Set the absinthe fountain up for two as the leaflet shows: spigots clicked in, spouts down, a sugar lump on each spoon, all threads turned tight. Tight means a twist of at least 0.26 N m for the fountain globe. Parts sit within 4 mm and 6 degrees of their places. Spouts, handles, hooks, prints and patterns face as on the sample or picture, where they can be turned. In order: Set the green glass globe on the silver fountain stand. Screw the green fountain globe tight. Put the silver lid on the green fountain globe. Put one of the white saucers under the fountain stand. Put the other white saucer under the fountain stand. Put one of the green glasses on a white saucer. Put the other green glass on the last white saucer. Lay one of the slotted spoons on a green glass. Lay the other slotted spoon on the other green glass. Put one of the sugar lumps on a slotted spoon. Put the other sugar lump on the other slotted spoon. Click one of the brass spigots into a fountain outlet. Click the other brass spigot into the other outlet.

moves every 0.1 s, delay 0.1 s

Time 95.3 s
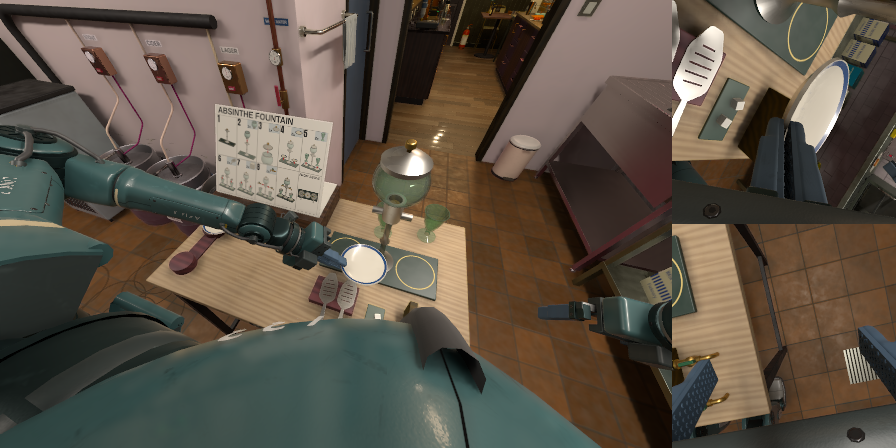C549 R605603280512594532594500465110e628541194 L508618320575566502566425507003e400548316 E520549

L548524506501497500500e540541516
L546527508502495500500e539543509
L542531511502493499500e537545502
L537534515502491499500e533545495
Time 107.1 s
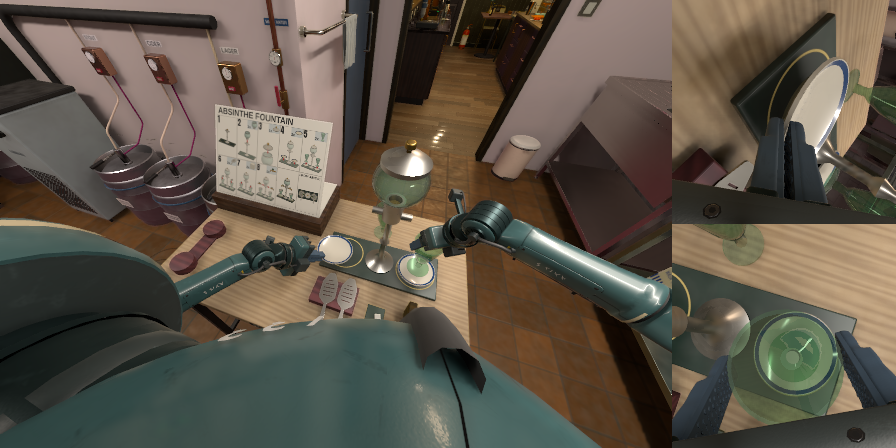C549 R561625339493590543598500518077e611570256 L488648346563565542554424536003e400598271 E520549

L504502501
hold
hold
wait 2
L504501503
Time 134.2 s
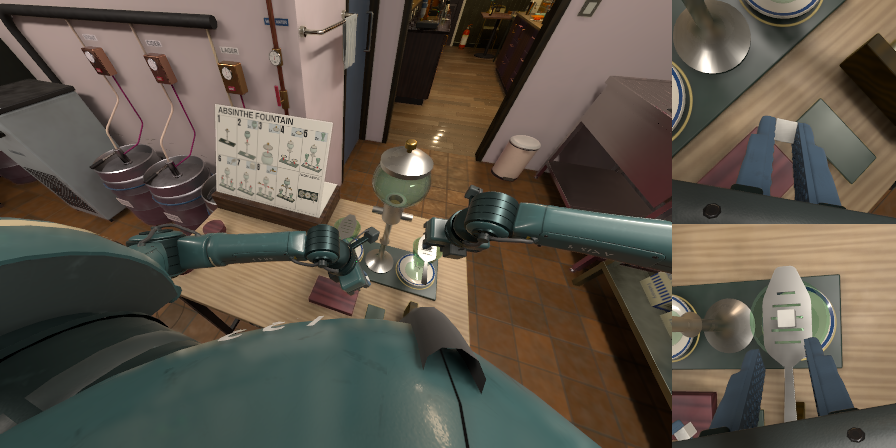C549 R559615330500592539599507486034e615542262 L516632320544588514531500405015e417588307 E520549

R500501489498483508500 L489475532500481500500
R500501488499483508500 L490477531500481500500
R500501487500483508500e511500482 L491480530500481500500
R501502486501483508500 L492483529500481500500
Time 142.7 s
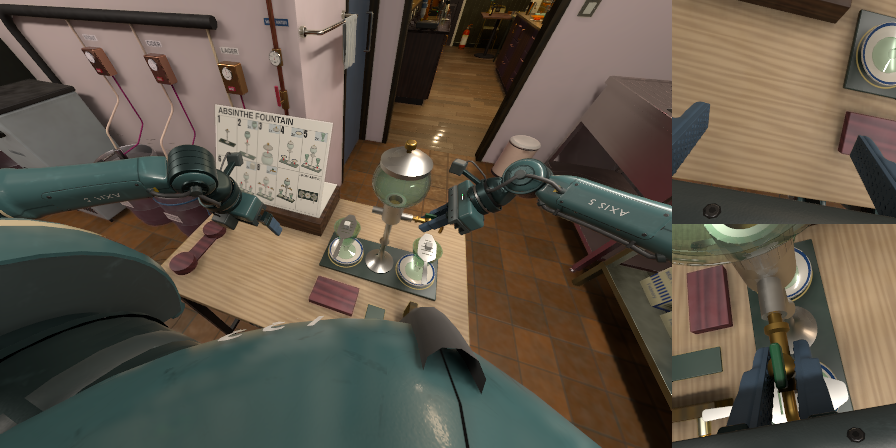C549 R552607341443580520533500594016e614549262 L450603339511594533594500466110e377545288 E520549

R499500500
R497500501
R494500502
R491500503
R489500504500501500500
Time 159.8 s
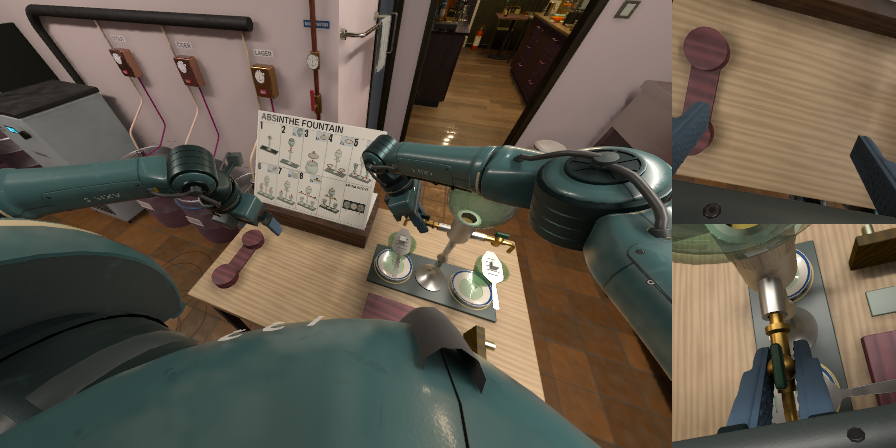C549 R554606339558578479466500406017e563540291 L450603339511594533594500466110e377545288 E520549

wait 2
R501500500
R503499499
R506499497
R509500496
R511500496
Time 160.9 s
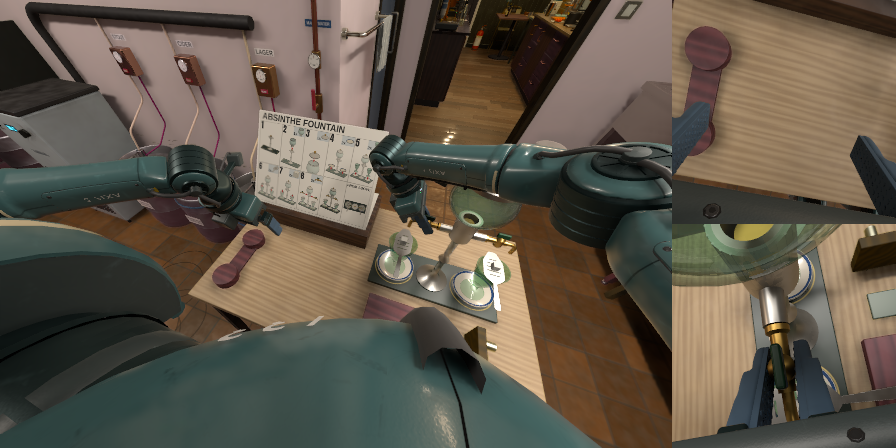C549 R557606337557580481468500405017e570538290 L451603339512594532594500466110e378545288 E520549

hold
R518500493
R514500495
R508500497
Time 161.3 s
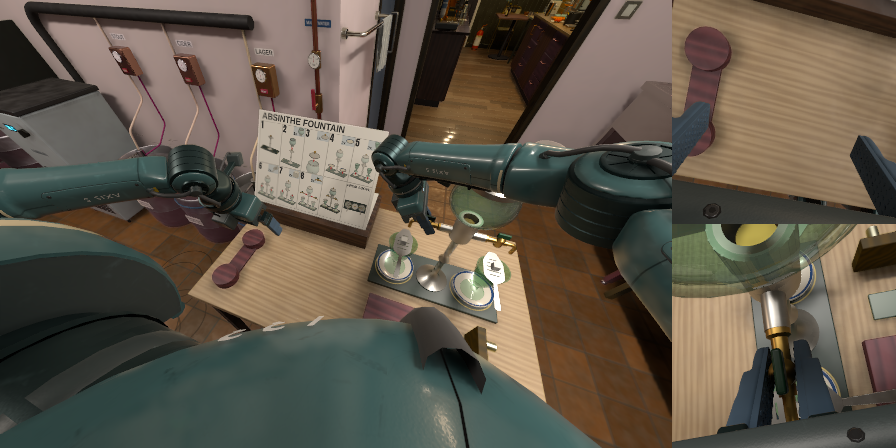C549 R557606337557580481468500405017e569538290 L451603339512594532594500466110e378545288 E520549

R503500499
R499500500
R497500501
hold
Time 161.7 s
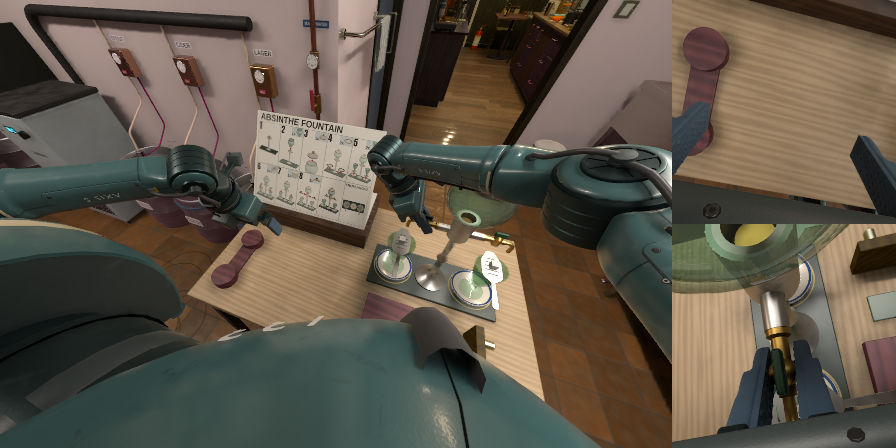C549 R556606338558579479466500406017e565540291 L450603339511594533594500466110e377545288 E520549

hold
hold
R499500500500500500519
R500500500
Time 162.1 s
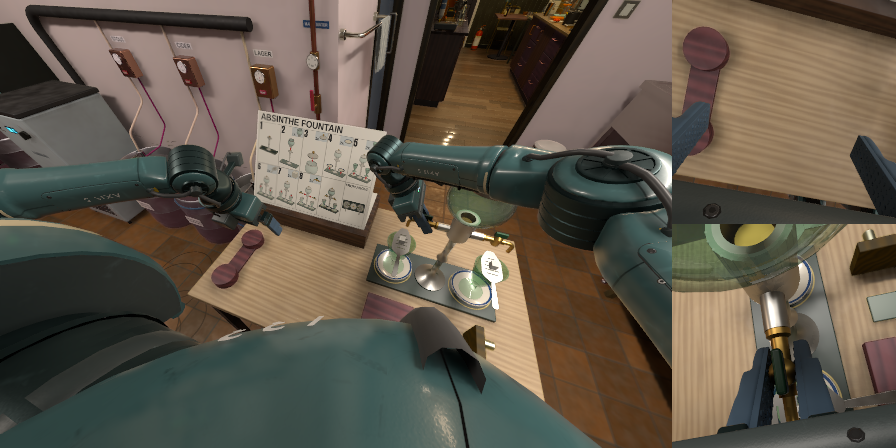C549 R556606338558578479466500406017e565540291 L450603339511594533594500466110e377545289 E520549

R501500500
hold
hold
hold
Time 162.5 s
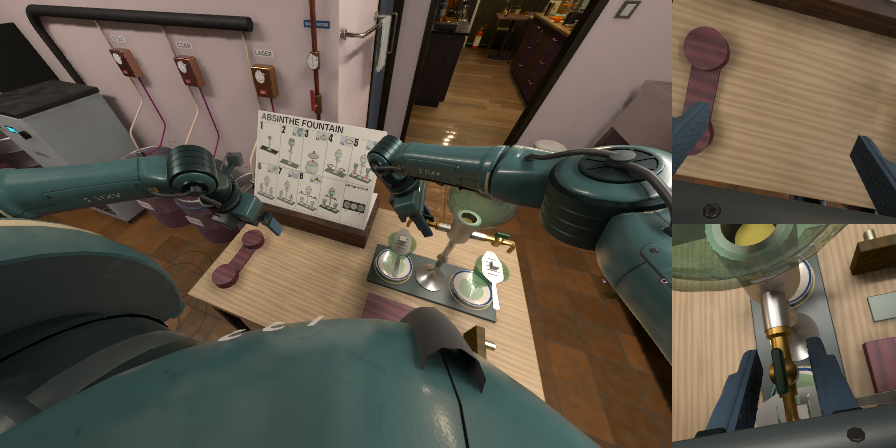C549 R556606338558578479466500406036e566540291 L450603339511594533594500466110e377545288 E520549

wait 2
R498498500
R496495501
R493490503
R491486504500499500500
R488480505500498500500
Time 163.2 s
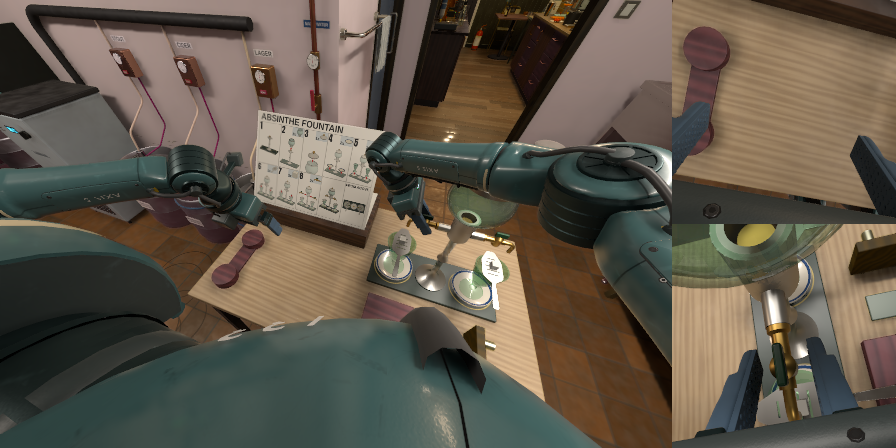C549 R554603339558578479466500406036e563538291 L450603339511594533594500466110e377545288 E520549

R487474505499498500500
R485468502499496501500
R483466498500494502540
R481468490500493501540e499470496
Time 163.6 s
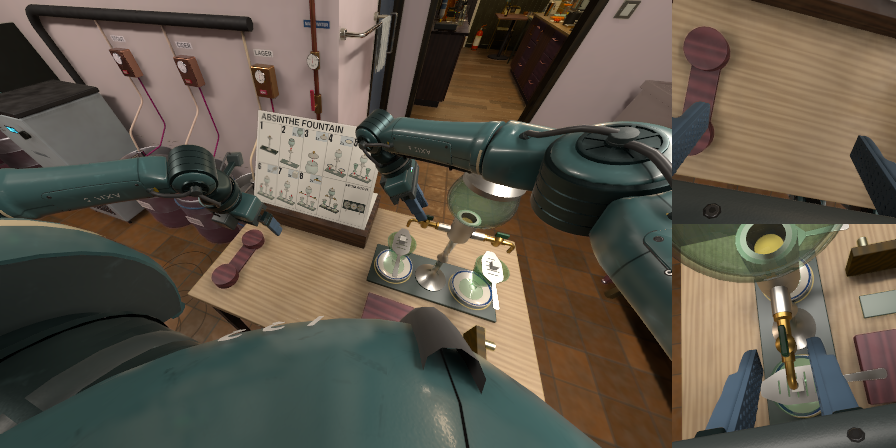C549 R548591340559579482471499404036e560531291 L450603339511594533594500466110e377545288 E520549

R479471481499492501540e498463494
R476477471499492502540e499459491
R474485464498492502540e499464490
R474493459498493502540e502479493
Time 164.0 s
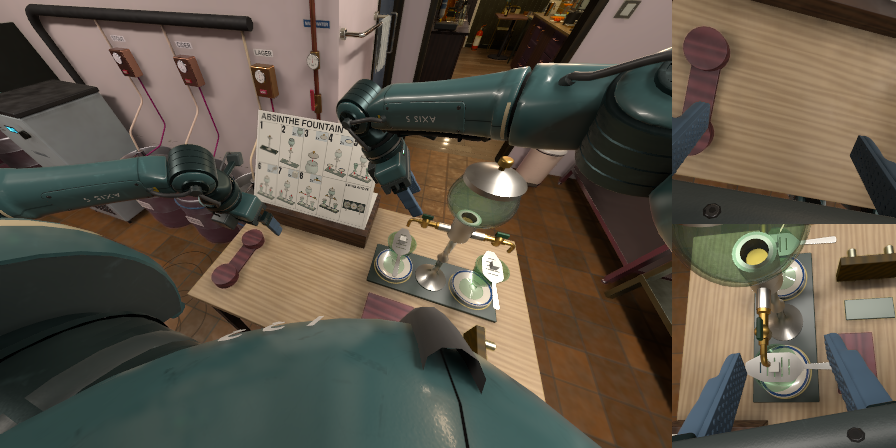C549 R538579330559580489483498401071e560514287 L450603339511594533594500466110e377545288 E520549

R473501457499493502535e503492497
R474509460499492502500
R475516467499492502500
R479523479499492502500
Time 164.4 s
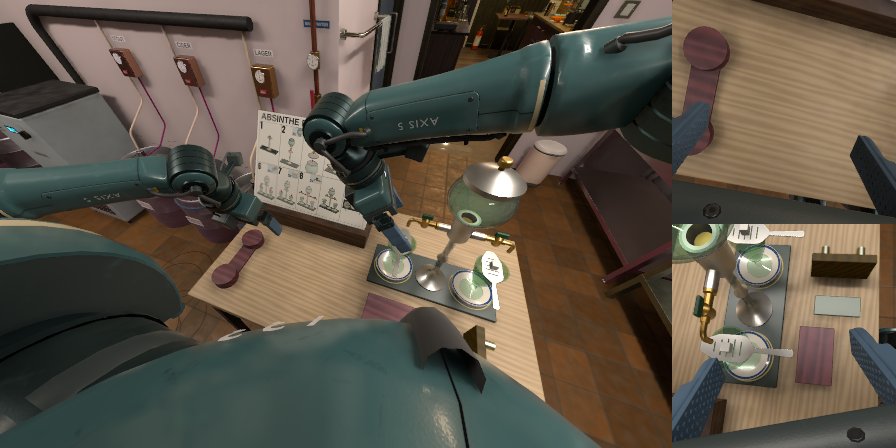C549 R526581313558581495496497400107e559512287 L450603339511594533594500466110e377545288 E520549

R484528492499492502500
R491531505499493502500
R497531515499494502500
R501526521499495501500
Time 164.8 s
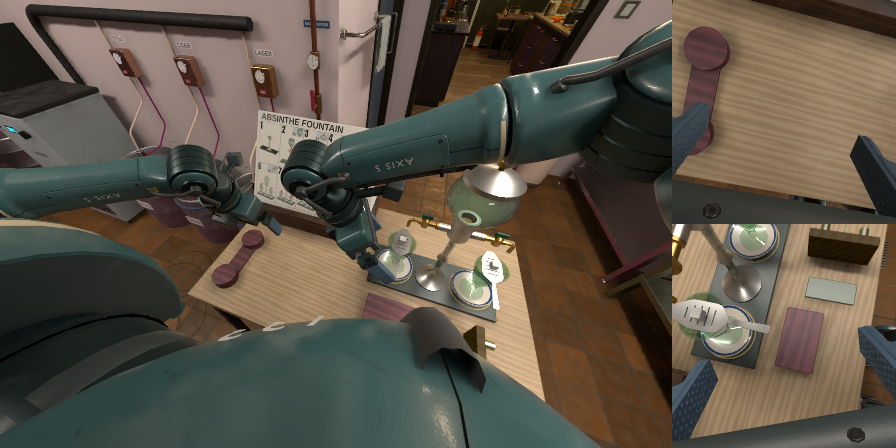C549 R521591310556583500506496400110e556517289 L450603339511594533594500466110e377545288 E520549

R503520522499497501500
R503514517500498501500
R502508511
R501503506
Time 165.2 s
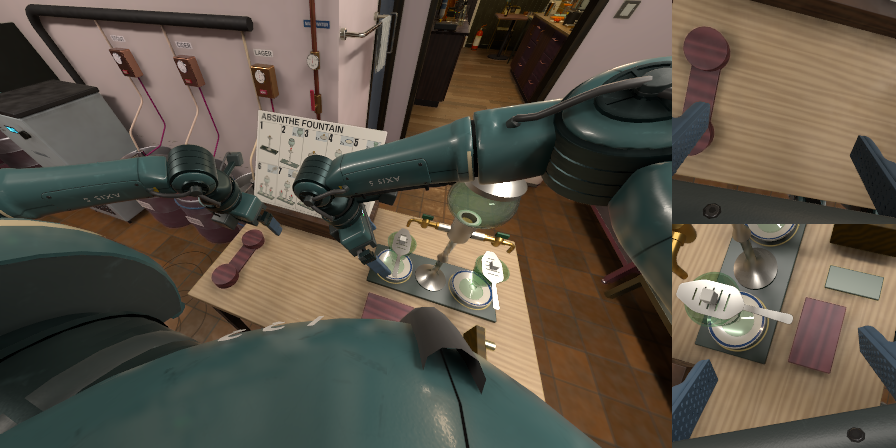C549 R522601319555583501511494401110e554524290 L450603339511594533594500466110e377545288 E520549

hold
hold
hold
hold
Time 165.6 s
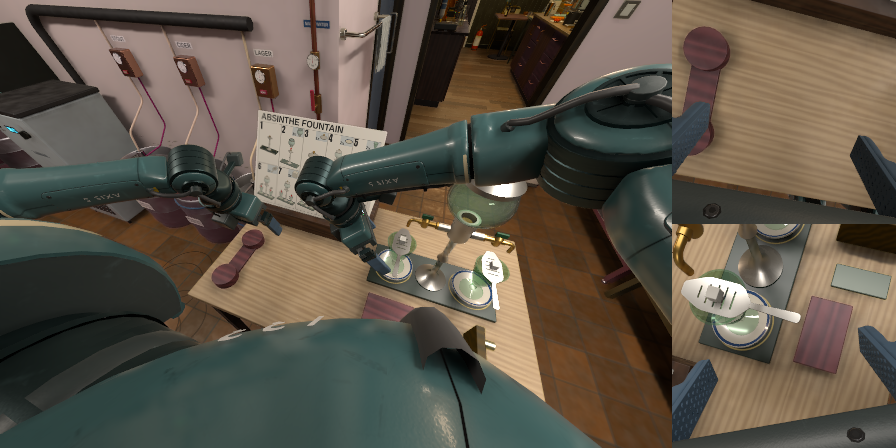C549 R522602320555583502512495401110e554524290 L450603339511594533594500466110e377545288 E520549

hold
hold
hold
hold
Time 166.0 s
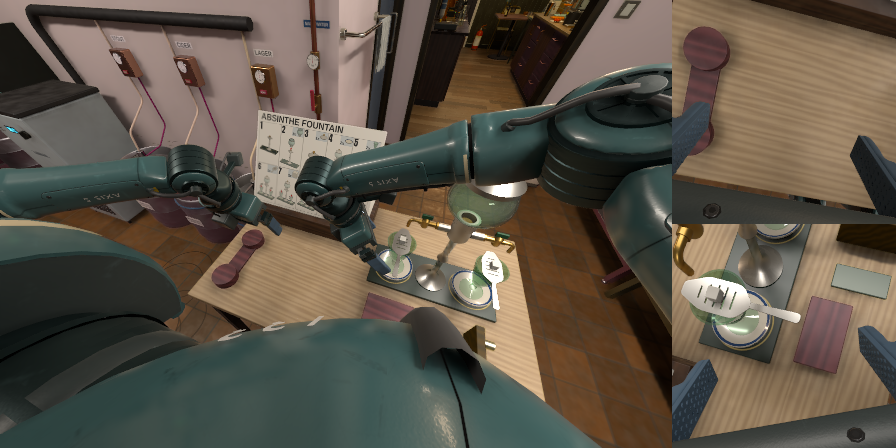C549 R522602320555584502512495401110e554524290 L450603339511594533594500466110e377545288 E520549

hold
hold
hold
hold
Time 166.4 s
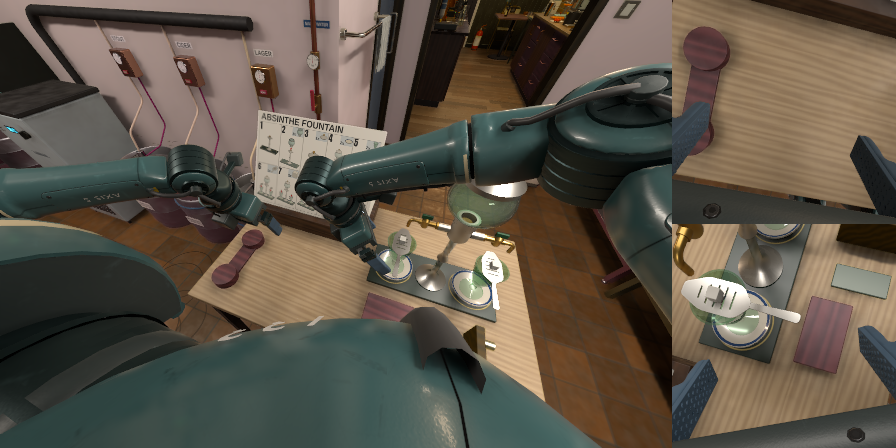C549 R522602320555584502512495401110e554524290 L450603339511594533594500466110e377545288 E520549

done
